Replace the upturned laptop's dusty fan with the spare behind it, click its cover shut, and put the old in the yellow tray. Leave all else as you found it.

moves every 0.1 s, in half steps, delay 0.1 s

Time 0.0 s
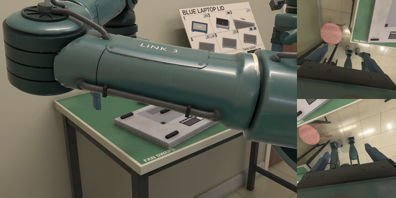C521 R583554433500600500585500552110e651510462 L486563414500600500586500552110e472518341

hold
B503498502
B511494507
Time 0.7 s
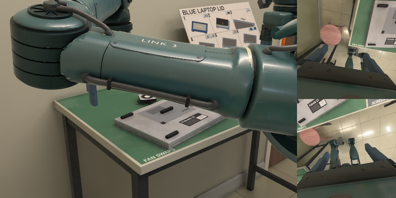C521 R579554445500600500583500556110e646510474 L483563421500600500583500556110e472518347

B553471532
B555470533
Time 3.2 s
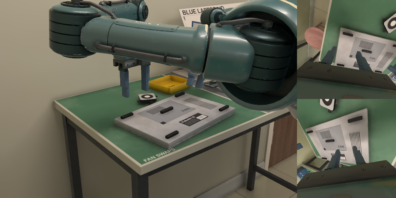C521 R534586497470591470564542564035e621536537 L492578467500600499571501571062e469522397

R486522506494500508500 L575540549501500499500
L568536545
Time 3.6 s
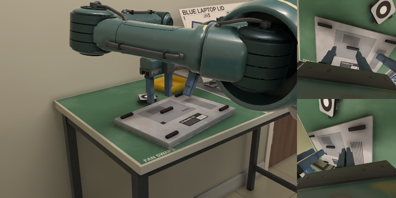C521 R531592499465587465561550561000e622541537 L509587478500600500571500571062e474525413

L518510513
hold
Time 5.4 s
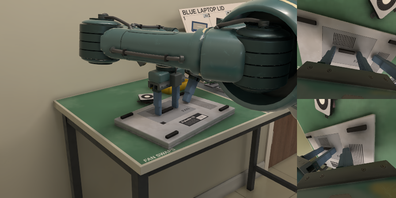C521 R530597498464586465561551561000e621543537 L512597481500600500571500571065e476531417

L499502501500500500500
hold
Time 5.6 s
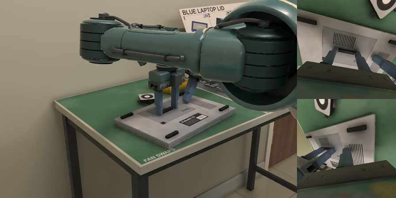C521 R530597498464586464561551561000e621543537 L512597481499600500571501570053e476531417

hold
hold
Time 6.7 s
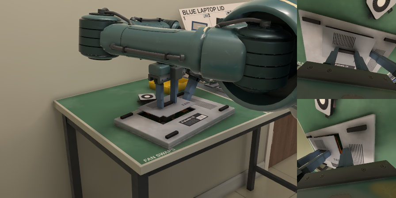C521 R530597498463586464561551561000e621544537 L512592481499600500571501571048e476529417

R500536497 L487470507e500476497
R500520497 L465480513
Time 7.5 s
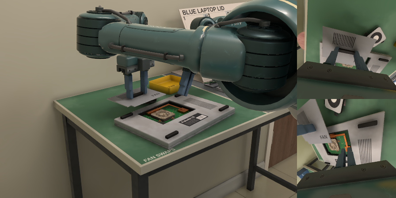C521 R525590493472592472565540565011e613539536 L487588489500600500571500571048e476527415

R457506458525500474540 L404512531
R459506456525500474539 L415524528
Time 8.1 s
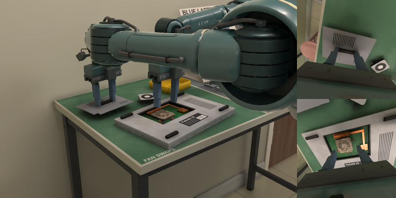C521 R512591480497600498571503571064e578530522 L464598497500600500571500571048e481534424

L501526501
L501514501
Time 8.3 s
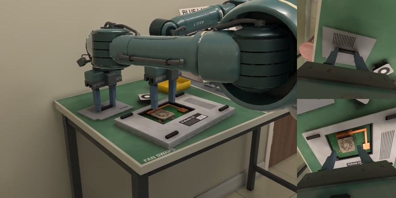C521 R511592479500600500571500570064e574529518 L464601497500600500571500571048e481536424

R500500500
hold
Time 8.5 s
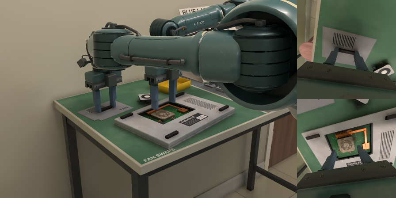C521 R511592479500600500571500571064e574529518 L464602497499600500571500570048e481537425

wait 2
R499516501 L501504499
R499530501 L501500499500500500516
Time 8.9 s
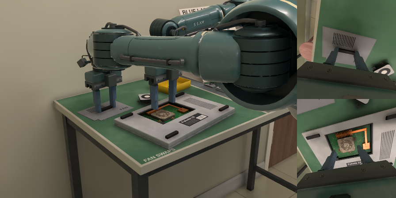C521 R511591479500600500571500571064e574529518 L464602497499600500571500570048e481537425

R499530501 L500498500
R499522501
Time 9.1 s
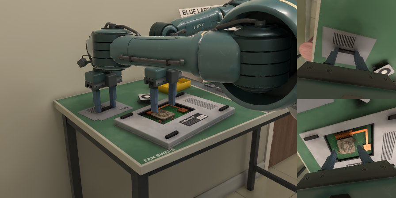C521 R511596479500600500571500571064e574532518 L464602497499600500571500570057e481537424

R501520501
R500518500
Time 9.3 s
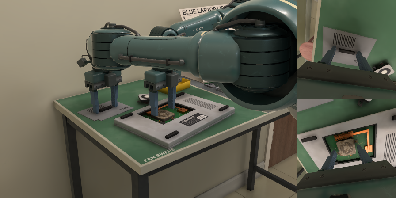C521 R511597479500600500571500571064e574532518 L464601497499600500571500570064e481537424

R499510501
hold
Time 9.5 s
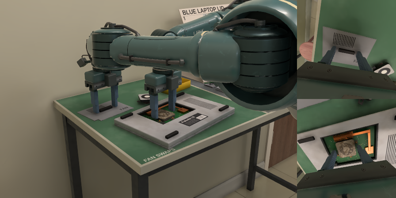C521 R511600479500600500571500571064e574533518 L464601497499600500571500570064e481537424

R500500500
R500500500500500500487
hold
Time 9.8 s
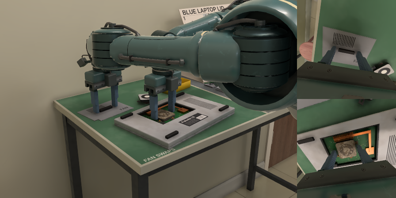C521 R511600479500600500571500571064e574533518 L464601497499600500571500570064e481537424

hold
hold
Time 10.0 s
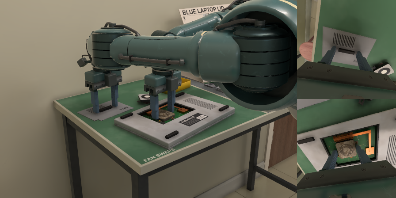C521 R511600479500600500571500571055e574533518 L464601497499600500571500570064e481537424

hold
R500500500500500500495
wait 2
R500488500
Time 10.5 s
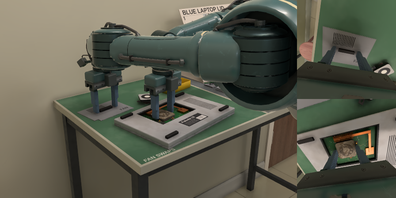C521 R511600479500600500571500571054e574533518 L464601497499600500571500570064e481537424

R500476500
R501460507
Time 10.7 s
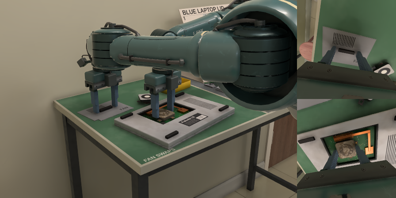C521 R511598479500600500571500571054e574533518 L464601497499600500571500570064e481537424

R503452523
R507466555
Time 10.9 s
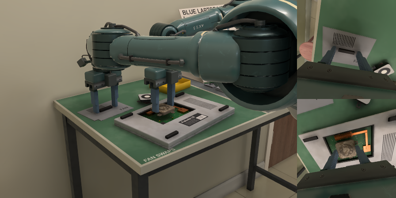C521 R511593480500600500571500571054e574531518 L464601497499600500571500570064e481537424

R511488585 L500496500
R514500599 L501478501
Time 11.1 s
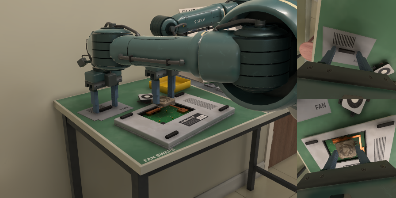C521 R512590487500600500571500571054e577529521 L464601497499600500571500570064e481537424

R516500600 L506458503500502500500
R516500598 L523452511500510500500e503470508
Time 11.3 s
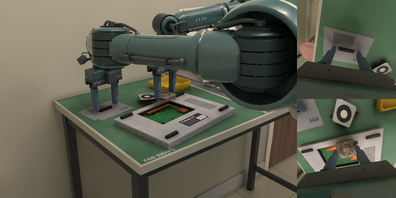C521 R514590499500600499571501571054e582529524 L464598497499600500571500570064e481536424

R514500599 L542460523500520500505
R514502599 L561478532500528500500
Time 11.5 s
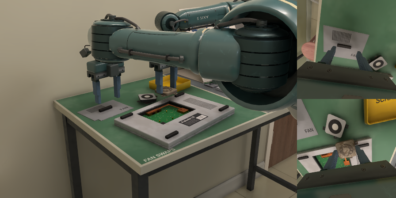C521 R515590509500600499571501571054e586529527 L467593499499600500575500567064e481532425

R514502599 L568494537500534500500
R513500598 L569500538499538499500
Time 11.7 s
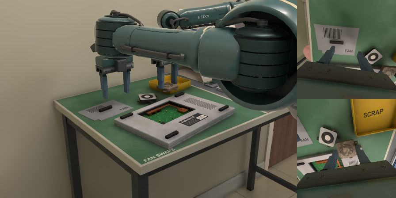C521 R517590520500600499571501571054e590529529 L474591502499600500582500558069e483531427

R513498598 L571502537499538499500
R513500592 L571502537500536500500
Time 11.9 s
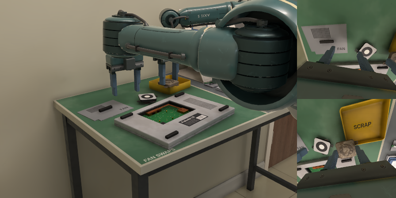C521 R519590534500600499571501571054e593530531 L484591507500600500591500542069e488532433

R513500583 L568502537501536499500e535498535
R510500564 L557502531501530499500
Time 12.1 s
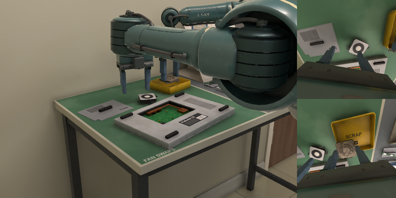C521 R520590541500600499571501571054e593530531 L490591511500600500595500532069e490532435

R506500542 L541500521500522500500
R501500521 L523500511500512500500
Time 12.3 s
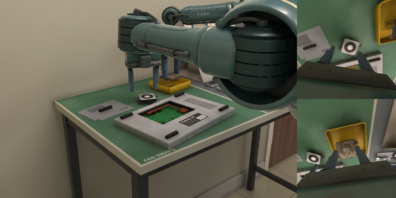C521 R521590547500600499571501571054e593531531 L496592514500600500598500522069e494531438

hold
hold
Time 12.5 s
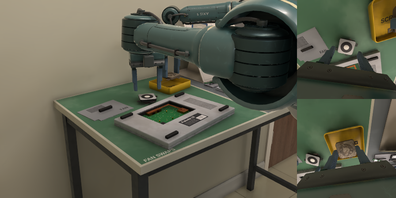C521 R521590549500600499571501571054e593531531 L497591515500600500598500518069e496532440

hold
hold
L499514499
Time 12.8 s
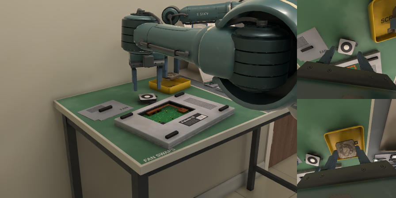C521 R521590549500600500571500571054e593531531 L497591515500600500598500518069e496532440

L500526497
L499526499
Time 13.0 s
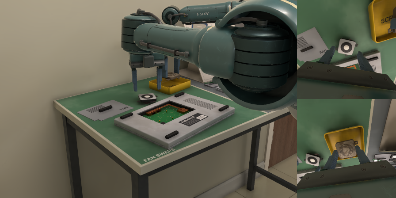C521 R521590549500600500571501571054e593531531 L497593515500600500598500519069e496532440

L500522500
L500518500
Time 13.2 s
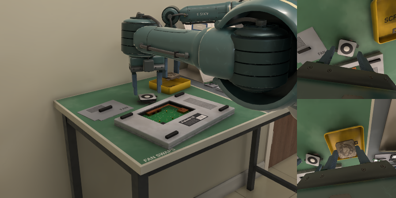C521 R521590549500600500571501571054e593531531 L497596514500600500598500519069e496534440

L500516500
hold
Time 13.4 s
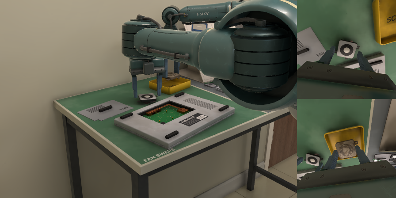C521 R521590549500600500571501571054e593531531 L497598514500600500598500519069e496535440

hold
L500500500500500500482
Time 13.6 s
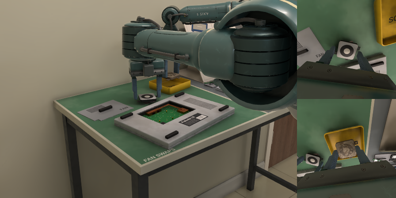C521 R521590549500600500571501571054e593531531 L497599514500600500598500519069e496536440

hold
hold
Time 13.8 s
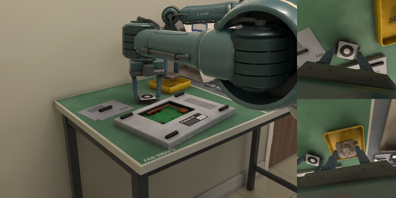C521 R521590549500600500571501571054e593531531 L497599514500600500598500519059e496536440

hold
hold
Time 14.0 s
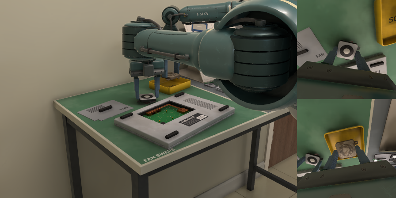C521 R521590549500600500571501571054e593531531 L497599514500600500598500519055e496536440

L500500500500500500495
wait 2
L501482499
L503464494500498500500
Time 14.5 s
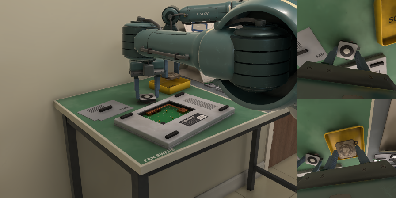C521 R521590549500600500571501571054e593531531 L497599514500600500598500519055e496536440

L507460476500490500500
L514468455500480500500e455472460
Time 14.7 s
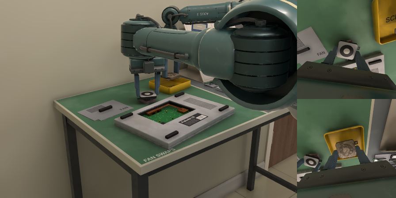C521 R521590549500600500571501571054e593531531 L497595514500600500598500519055e495534439

Re500500500 L518482442500472500500e452476452
L521494436500468500500e455482449
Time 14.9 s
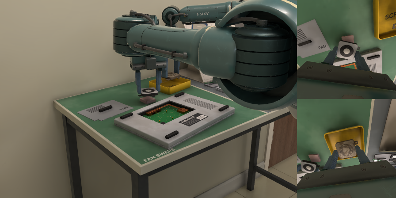C521 R521590549500600499571501571054e593530531 L499592509500600500596500526055e490531435

Re500494500 L524500433499468499500e460490452
L524498433499468499500
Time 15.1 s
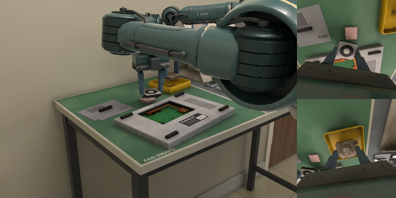C521 R521590549500600500571501571054e593531531 L501591502499600501593500538055e485529429

R500498500 L524498433500466500500
L522502435499466499500
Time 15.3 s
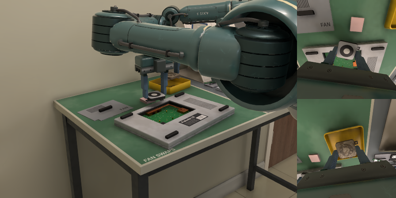C521 R521590549500600500571501571054e593530531 L504591495500600501587500549055e481528424

L521506436499468499500
L520510441500470500500
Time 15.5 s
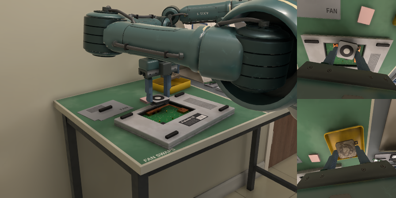C521 R521590549500600499571501571054e593530531 L507591487500600501580500560055e477528419

L514520460500482500500
L506526483499494499500
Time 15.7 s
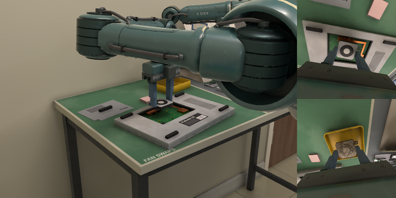C521 R521590549500600499571501571054e593530531 L509592481499600501573500569055e475528414

L501520496
hold
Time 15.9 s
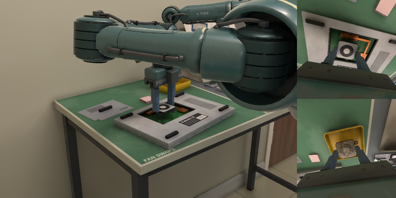C521 R521590549500600500571501571054e593530531 L510595478500600500571500570055e474529413

hold
hold
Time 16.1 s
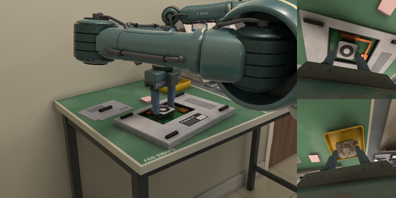C521 R521590549500600500571501571054e593530531 L510596478500600500571500571055e474530413

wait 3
L500508500501500501500
L500514500
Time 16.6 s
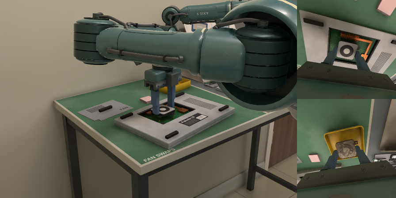C521 R521590549500600500571501571054e593530531 L510596478500600500571500570055e474530413

L500514500
L500512500
